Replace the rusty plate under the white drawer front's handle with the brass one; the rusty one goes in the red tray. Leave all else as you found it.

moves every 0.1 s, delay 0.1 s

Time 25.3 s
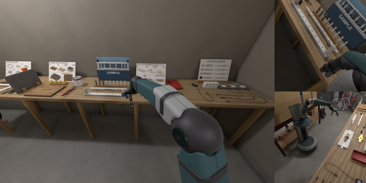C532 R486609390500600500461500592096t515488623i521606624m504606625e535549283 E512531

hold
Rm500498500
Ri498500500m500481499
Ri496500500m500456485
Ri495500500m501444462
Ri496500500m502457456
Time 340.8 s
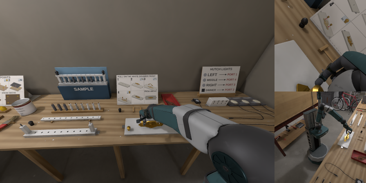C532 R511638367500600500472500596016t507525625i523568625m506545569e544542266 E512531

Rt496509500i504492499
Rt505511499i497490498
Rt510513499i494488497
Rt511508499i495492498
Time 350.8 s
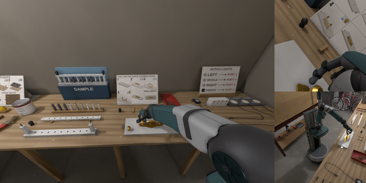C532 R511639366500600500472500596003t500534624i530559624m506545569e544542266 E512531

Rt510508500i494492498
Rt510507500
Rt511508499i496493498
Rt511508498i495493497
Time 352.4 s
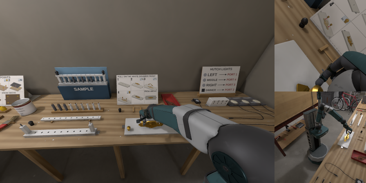C532 R511638367500600500472500596016t510525624i521569625m507545569e544542266 E512531

Rt492508500i507492500
Rt502510500i500490499
Rt508512499i494488497
Rt510512498i494489496
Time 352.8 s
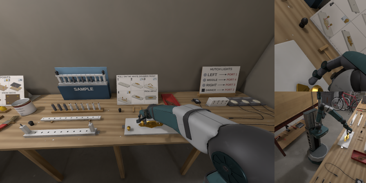C532 R511638367500600500472500596003t500534625i530558625m506545569e544542266 E512531

Rt510508499i495493498
Rt511507499
Rt512507499i495494498
Rt512508498i494493497
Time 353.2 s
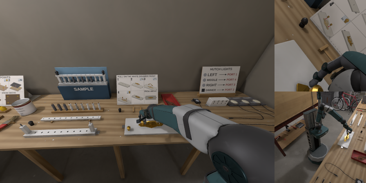C532 R511638367500600500472500596003t502533625i527559625m506545569e544542266 E512531

Rt512509497i493493496
Rt513510497i494493496
Rt512511496i494491496
Rt511512497
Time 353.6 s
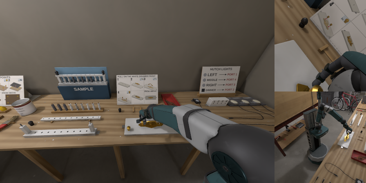C532 R511639366500600500472500596009t509529625i520563625m506545569e544542266 E512531

Rt509513496i497490497
Rt504499499i498503500
Rt502496499i499506500
Rt500497500i502505500
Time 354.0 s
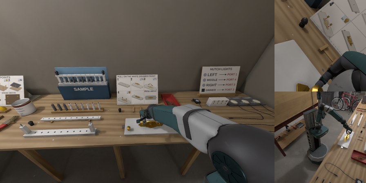C532 R511639366500600500472500596013t514527624i515565625m507545569e544542266 E512531

Rt494499500i507503500
Rt488503500i512498500
Rt485507500i514494500
Rt489508500i510492500
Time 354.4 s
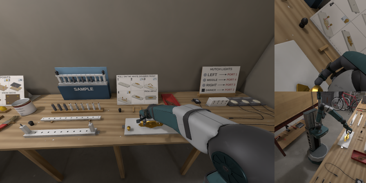C532 R511638367500600500472500596015t507526624i524568625m506545569e544542266 E512531

Rt498509500i503491499
Rt506511499i496489498
Rt509512499i493488497
Rt511508499i495492498
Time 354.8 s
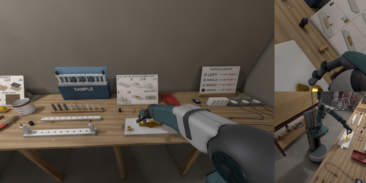C532 R511639366500600500472500596002t501534624i529558624m506545569e544542266 E512531

Ri495493498
Rt511507499
Rt511508498i494494497
Rt512509497i494493496
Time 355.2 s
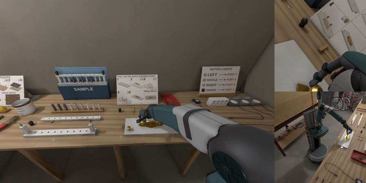C532 R511638367500600500472500596005t503532625i526559625m506545569e544542266 E512531

Rt513510497i494493496
Rt512511497i494492497
Rt512512497i495491497
hold
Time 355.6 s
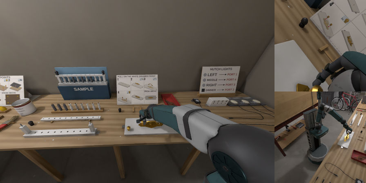C532 R511639367500600500472500596010t510529625i519563625m506545569e544542266 E512531

Rt504500499i497502500
Rt503497499i499505500
Rt502497499i500505500
Rt497498500i504503500
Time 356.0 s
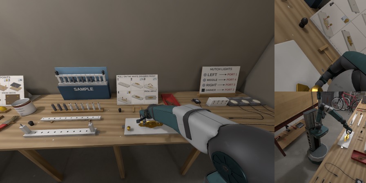C532 R511638367500600500472500596014t515526624i515566625m507545569e544542266 E512531

Rt490501500i510500500
Rt485505500i514495500
Rt486507500i512493500
Rt494509500i506492499
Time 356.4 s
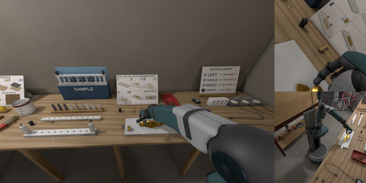C532 R511638367500600500472500596013t503527624i527566625m506545569e544542266 E512531

Rt503511499i498490498
Rt509513499i494488497
Rt511508500i494491498
hold
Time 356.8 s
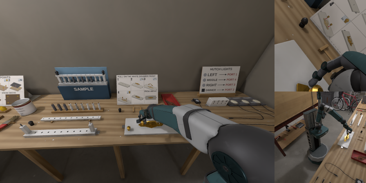C532 R511639366500600500472500596002t501535624i529558624m506545569e544542266 E512531

Rt511507499i495494498
Rt511508498i494494497
Rt512508497
Rt512509497i494493497
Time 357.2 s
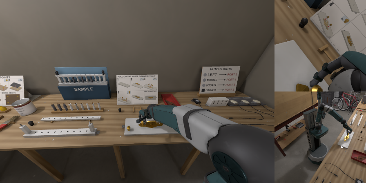C532 R511638367500600500472500596006t504532625i525560625m506545569e544542266 E512531

Rt512511497i494492497
Rt512512497
Ri496491497
Rt506513497
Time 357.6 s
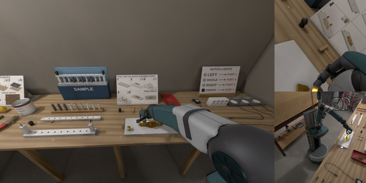C532 R511638367500600500472500596011t512528625i517563625m506545569e544542266 E512531

Rt504507497i499495498
Rt503499499i499503500
Rt503496499i500506500
hold
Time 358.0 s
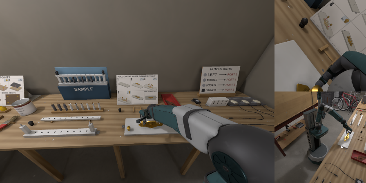C532 R511639366500600500472500596014t514526624i515566625m507545569e544542266 E512531

hold
hold
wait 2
Rm500499504
hold
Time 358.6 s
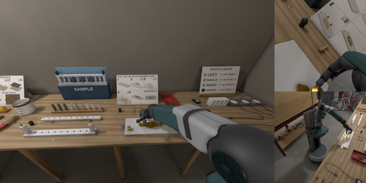C532 R511638367500600500472500596018t515524624i516570625m507545569e544542266 E512531

Rt500501500i500499500m500499505
Rt500504500i500496500
hold
Ri500496500
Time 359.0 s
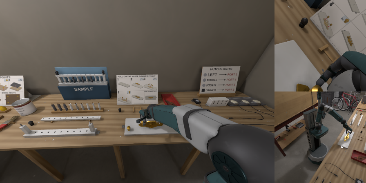C532 R511638367500600500472500596015t515526624i516568625m507543574e544542266 E512531

Rt500498500i500496500
Ri500496500
Rt500499500i499500500
Rt500505500i500497499m500500499
Rt501509499i501493498m500500497
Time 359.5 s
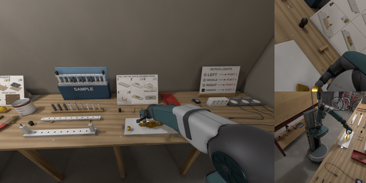C532 R511638367500600500472500596013t515526624i515565625m507543575e544542266 E512531

Rt501511498i502490497
Rm500500497
Rt500510497i501490497m500500497
Rm500500497
Rm500500497
hold
Rt501510498m500500497
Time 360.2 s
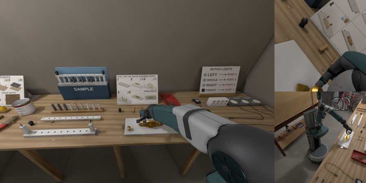C532 R511639367500600500472500596011t515528624i515564625m507543568e544542266 E512531

hold
Rm500500497
hold
Rm500501497
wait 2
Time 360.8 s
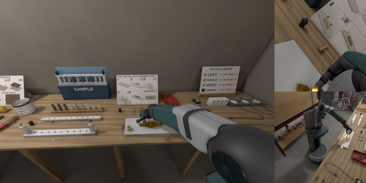C532 R511639367500600500472500596011t515528624i515564625m507544564e544542266 E512531

Rt500508498i501492498m500500501
Rt500498500i500502500m500499503
Rt500495500i501505500m500499504
Rt495496500i505504500
Rt489500500i511500500m500500503
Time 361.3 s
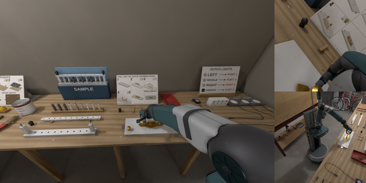C532 R511638367500600500472500596015t515525624i516567625m507543566e544542266 E512531

Rt485505500i514495500
Rt487508500i512493500m500500502
Rt495509500i505492499
Rt503511499i497490498m500500501
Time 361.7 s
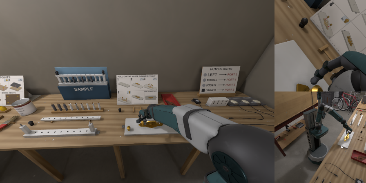C532 R511638367500600500472500596009t500529624i531563625m507543569e544542266 E512531

Rt509512499i493488497m500500501
Rt511508500
R500500500i495493498m500500501
Rt510507499
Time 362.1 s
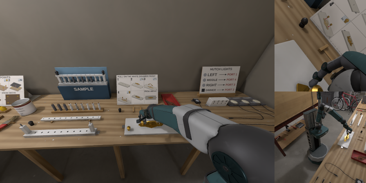C532 R511638367500600500472500596002t502533625i528558625m507543570e544542266 E512531

Rt511507498i495493497
Rt511508497i494493496
Rt512508497i493492496m500500501
Rt512510497i494492496
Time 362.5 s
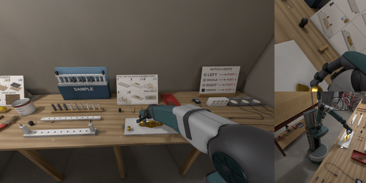C532 R511639366500600500472500596007t505530624i524561625m507543570e544542266 E512531

Rt511511497i495491497
Rt510512497i497490497
Rt505499500i497501500
Rt503497500i498503500
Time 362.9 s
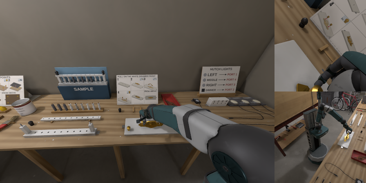C532 R511639366500600500472500596010t513528625i516564625m507543571e544542266 E512531

Rt502495500i499505500
Rt498497500i502503500
Rt492499500i509501500
Rt486504500i513496500
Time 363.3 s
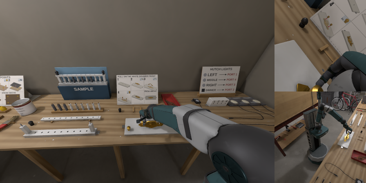C532 R511639366500600500472500596017t514524625i516568625m507543571e544542266 E512531

Rt486507500i514493500
Rt491509499i508492499
Rt500510499i500491498
Rt507512499i494488497
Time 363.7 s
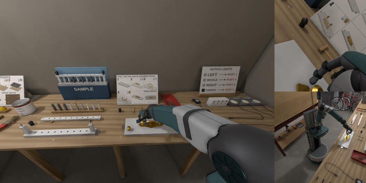C532 R511639366500600500472500596006t499531624i531561625m507543571e544542266 E512531

Rt510512499i494488497
Rt510507499i495492498
Rt510506499
Rt511506499i494494497
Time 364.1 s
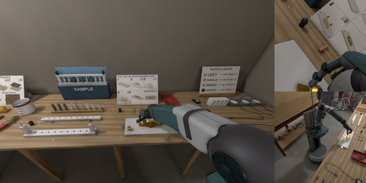C532 R511638367500600500472500596001t502534624i528557625m507543571e544542266 E512531

Rt512507498i494493496
Rt512508498i493493497
Rt513509497i494492496
Ri495491497
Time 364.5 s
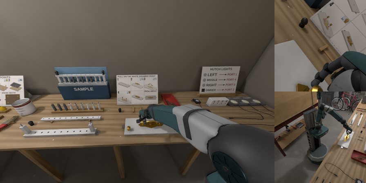C532 R511639367500600500472500596008t507530624i522561625m507543571e544542266 E512531

Rt511512497i496490497
hold
Rt504498500i497502500
Rt502495500i499505500
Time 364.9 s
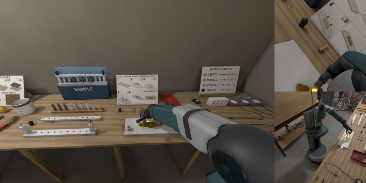C532 R511639366500600500472499596011t514528625i516564625m507543571e544542266 E512531

Rt500495499i501505499
Rt494498499i506502499
Rt488502500i512498500
Rt485507500i514494500
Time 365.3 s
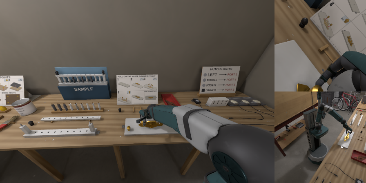C532 R511639366500600500472500596017t512524624i519568624m507543571e544542266 E512531

Rt489508500i511492500
Rt497509499i503491499
Rt505511499i496489498
Rt509512499i493488497
